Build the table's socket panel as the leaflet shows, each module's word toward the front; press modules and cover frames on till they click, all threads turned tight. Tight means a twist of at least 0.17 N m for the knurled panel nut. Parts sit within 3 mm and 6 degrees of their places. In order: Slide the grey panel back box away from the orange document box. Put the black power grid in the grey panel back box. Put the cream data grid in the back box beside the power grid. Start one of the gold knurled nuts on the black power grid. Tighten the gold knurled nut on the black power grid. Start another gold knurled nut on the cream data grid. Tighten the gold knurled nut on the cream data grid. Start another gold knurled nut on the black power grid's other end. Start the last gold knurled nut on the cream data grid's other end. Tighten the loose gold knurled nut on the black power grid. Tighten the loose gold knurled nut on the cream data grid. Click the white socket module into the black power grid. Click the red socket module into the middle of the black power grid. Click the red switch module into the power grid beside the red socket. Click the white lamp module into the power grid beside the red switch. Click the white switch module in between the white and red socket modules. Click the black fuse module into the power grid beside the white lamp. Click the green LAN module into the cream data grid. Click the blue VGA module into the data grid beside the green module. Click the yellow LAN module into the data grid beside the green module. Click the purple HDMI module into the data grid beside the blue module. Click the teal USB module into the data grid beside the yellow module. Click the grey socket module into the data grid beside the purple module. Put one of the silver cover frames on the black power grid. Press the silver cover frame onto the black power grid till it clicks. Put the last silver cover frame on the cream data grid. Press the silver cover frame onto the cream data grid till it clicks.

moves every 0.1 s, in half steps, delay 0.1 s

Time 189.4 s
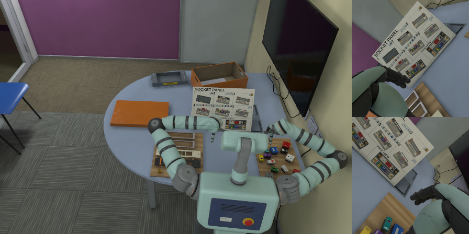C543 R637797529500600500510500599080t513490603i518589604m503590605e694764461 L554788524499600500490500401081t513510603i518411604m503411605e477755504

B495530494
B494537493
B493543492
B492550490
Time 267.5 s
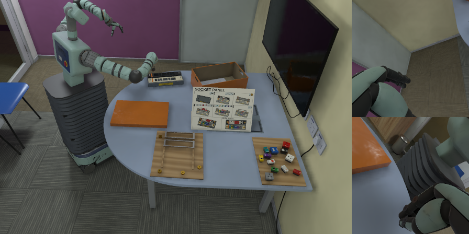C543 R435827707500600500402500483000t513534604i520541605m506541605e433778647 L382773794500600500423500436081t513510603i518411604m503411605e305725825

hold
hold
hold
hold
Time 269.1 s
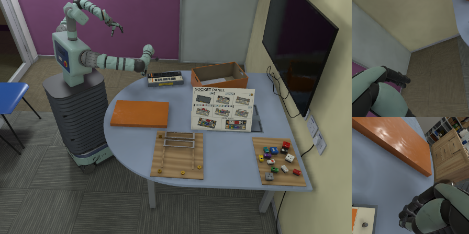C543 R441830728500599515451513414000t513534604i520541605m506541605e437773673 L383773794500600500423500436081t513510603i518411604m503411605e305725825

R505498531501460494500e497488546
R508498539497448494500e494484556 L498498500
R511496545495440493500e489482565
R510494541493446493500e488486557
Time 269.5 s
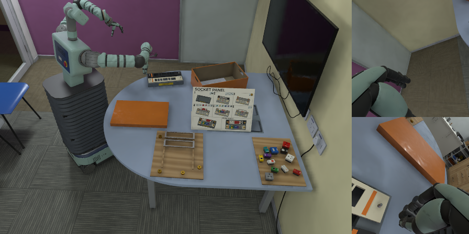C543 R443830736498599513484512402000t513534604i520541605m506541605e437770682 L383774794500600500423500436081t513510603i518411604m503411605e305725825

R507494533493458493500e487488547
R505498525494466495500e490496537
R504498521494470495500
R506506523492466495500e486508535
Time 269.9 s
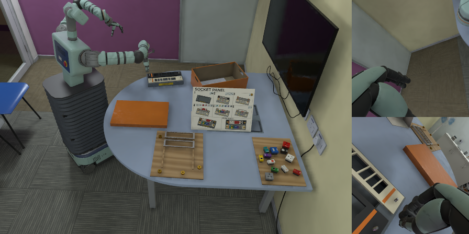C543 R445830744499600506518506402000t513534604i520541605m506541605e434767694 L383774794500600500423500436081t513510603i518411604m503411605e305725825

R509510529490460495500e482514538
R506522523492468497500
R501528512496482498500
R500518504498492498500
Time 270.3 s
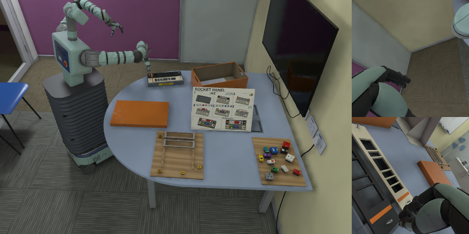C543 R447835749500600500540500408000t513534604i520541605m506541605e431771699 L383774794500600500423500436081t513510603i518411604m503411605e305725825

hold
hold
hold
hold
hold
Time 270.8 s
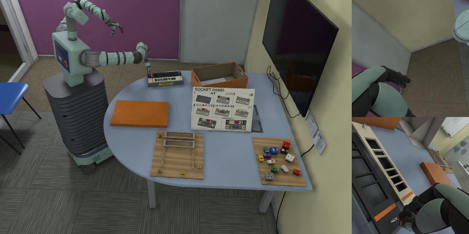C543 R447836749500600500541500409000t513534604i520541605m506541605e431772700 L383773794500600500423500436081t513510603i518411604m503411605e305725825

R500498498
hold
hold
hold
R498486498
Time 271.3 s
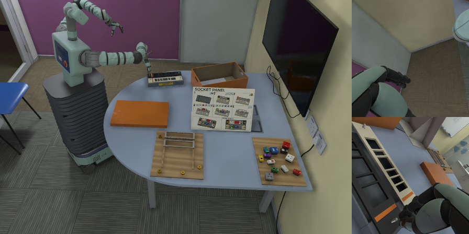C543 R447836748500600500541500409000t513534604i520541605m506541605e431772699 L383773794500600500423500436081t513510603i518411604m503411605e305725825

R498476498t500503499i500499500
R498474498t500497500i501504501m500505500
R498478498t500487501i502515501m500515501
R500486498t500480501i501523501m501521501
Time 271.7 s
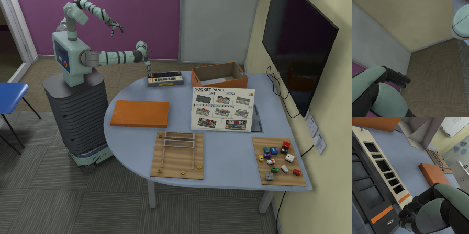C543 R447831749500600500541500409002t513531604i521546606m506547605e431769699 L383773794500600500423500436081t513510603i518411604m503411605e305725825

Ri499518500m500519500
R498496498t500489499i499511499
Ri499504499
hold
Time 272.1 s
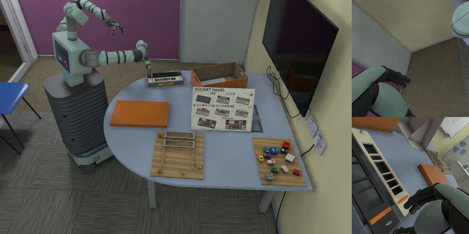C543 R447831748500600500541500409038t513514604i520564606m506565605e431768699 L383774794500600500423500436081t513510603i518411604m503411605e305725825

B499499500
B494497501
B487492502
B480488504
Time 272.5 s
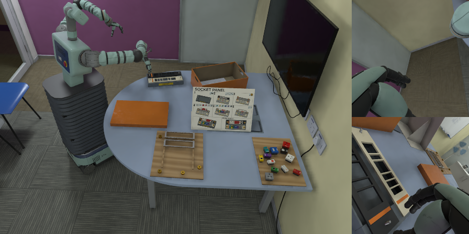C543 R447831748500600499541499409039t513513604i520565605m506565605e431768698 L382774793500600500424499436081t513510603i518411604m503411605e305725824

B474484505
B467480506
B461476507
B456472508
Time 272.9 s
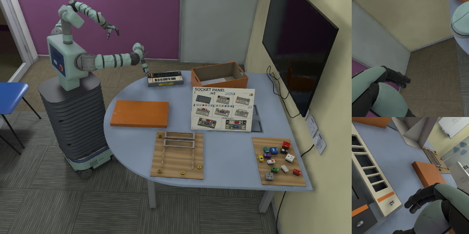C543 R441831735500600500543499410039t513513604i520565605m506565605e427768687 L375774779500600500425500434081t513510603i518411604m503411605e299725811

B452470508
B448468509
B445466510
B442464510
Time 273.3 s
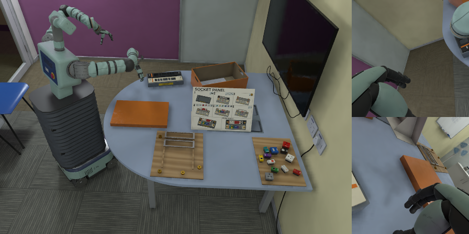C543 R432831714500600500545499411039t513513604i520565605m506565605e420768667 L365774757500600500426500432081t513510603i518411604m503411605e288725787

B441463510
B441463511
B441463511
B442464510
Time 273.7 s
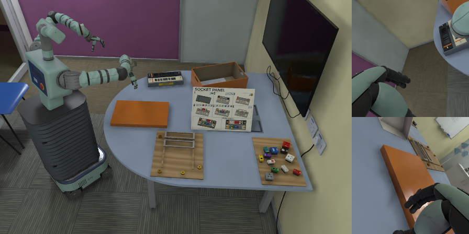C543 R422831689500600500548500412039t513513604i520565605m506565605e411768642 L354773729500600500429500430081t513510603i518411604m503411605e276725758

B444466510
B447467509
B451470508
B456473508
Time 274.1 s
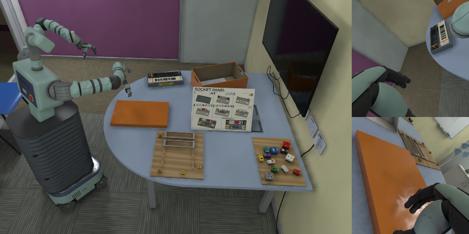C543 R414831665500600500550500414039t513513604i520565605m506565605e404768617 L345773703500600500431500428081t513510603i518411604m503411605e266725729

B461475507
B467479506
B473483505
B479488504
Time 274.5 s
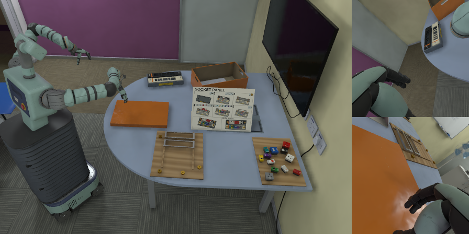C543 R408831647500600500552500415039t513513604i520565605m506565605e399769597 L339773684500600500432500426081t513510603i518411604m503411605e258725705

B486492502
B494496501
B499496501
B500491501
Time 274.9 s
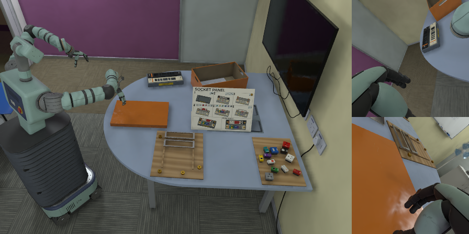C543 R407831644500600500553500415039t513513604i520565605m506565605e398769593 L337773680500600500433500426081t513510603i518411604m503411605e257725701

B499484502
B499476504
B498467505
B498460505
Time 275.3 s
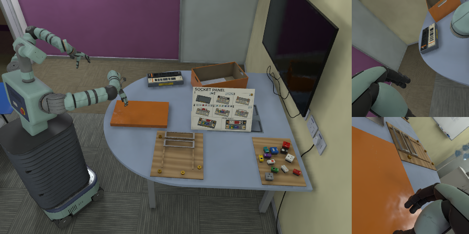C543 R412831639501600500553499415039t513513604i520565605m506565605e403768589 L342774675500600500433500425081t513510603i518411604m503411605e261725696

B498454506
B497448507
B497443508
B497439508
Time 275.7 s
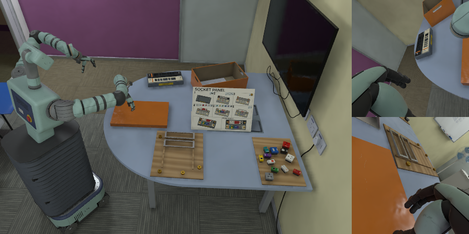C543 R428831625500600500555499417039t513513604i520565605m506565605e421768573 L357774659500600500435500424081t513510603i518411604m503411605e276725677

B496435509
B496432509
B497431509
B497430510
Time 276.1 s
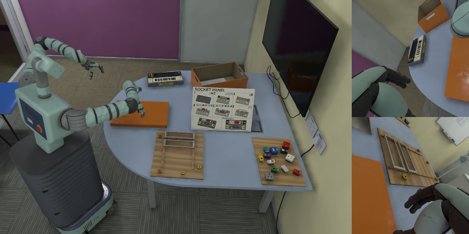C543 R445831610500600500557500418039t513513604i520565605m506565605e437768561 L373773642500600500437500423081t513510603i518411604m503411605e289725661

B496430510
B496432509
B497434509
B497437509
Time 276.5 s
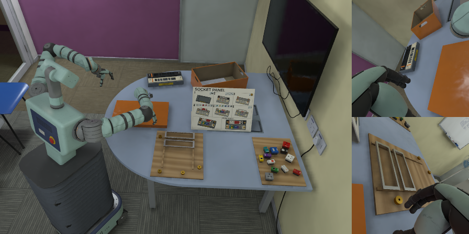C543 R468831591500600500560500420039t513513604i520565605m506565605e464768540 L396773621500600500439500420081t513510603i518411604m503411605e313725635

B497441508
B497446507
B497451506
B497458506
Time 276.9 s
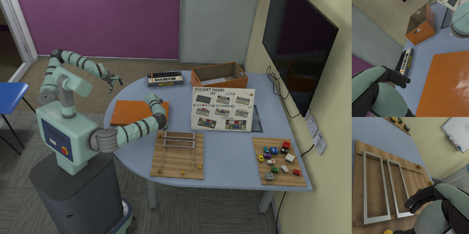C543 R484831579500600500562500421039t513513604i520565605m506565605e478768530 L410773608499600500441500419081t513510603i518411604m503411605e326725622

B498465505
B499472504
B499480503
B499488502
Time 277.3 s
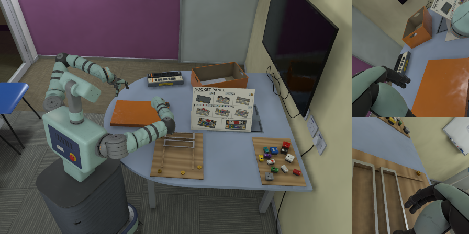C543 R494831572500600500563500422039t513513604i520565605m506565605e490768521 L420773599499600500442500418081t513510603i518411604m503411605e336725611

hold
hold
hold
hold
